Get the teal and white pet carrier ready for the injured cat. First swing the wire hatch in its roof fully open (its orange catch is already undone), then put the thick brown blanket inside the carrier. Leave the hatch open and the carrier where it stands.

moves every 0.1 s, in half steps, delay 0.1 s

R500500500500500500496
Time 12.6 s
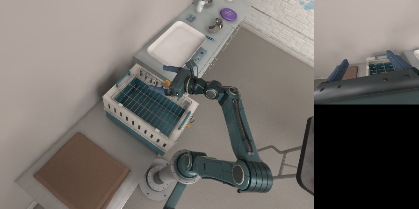C561 R515642355420541544548500588110

R502512510
R505530524500502496487
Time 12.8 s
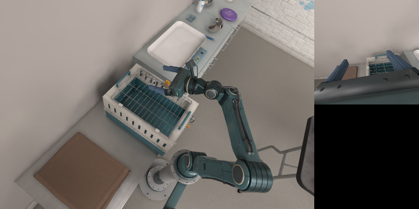C561 R516642355420541544548500588106

R507556545501502493500
R509576562500502491491
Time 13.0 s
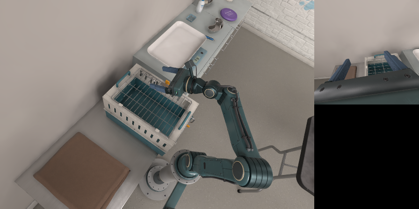C561 R516647359421543545549499587097

R510590575501504488500
R511596576500504487491
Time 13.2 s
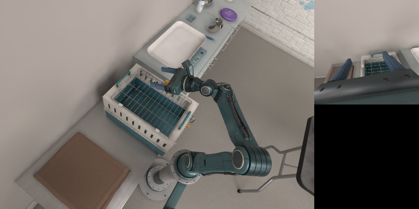C561 R517656367423545545550497587088

R511596576500504487500
R514598577500504487491
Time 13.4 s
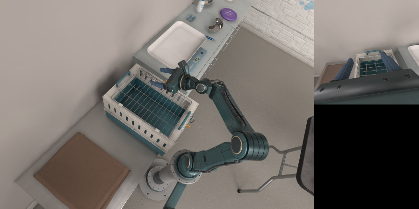C561 R518666374426549546550494586079

R512596578501504488500
R512596578499504489491
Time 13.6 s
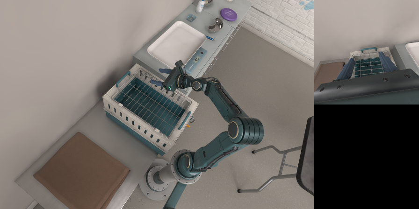C561 R519676382429552547551492586070

R514594577499504489500
R514596577499504487492
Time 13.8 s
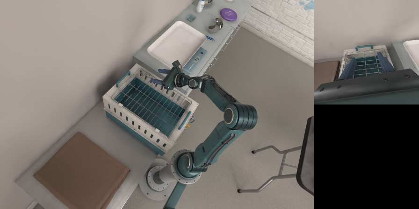C561 R521685390431554548552491585061

R513592576499504487500
R511588572499504489497
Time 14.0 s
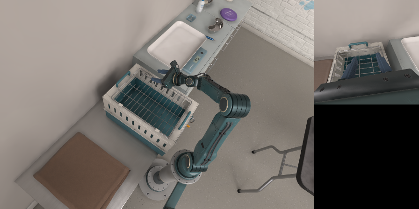C561 R522695398434558548552489585053

R510572559500504491500
R507554543499502494500
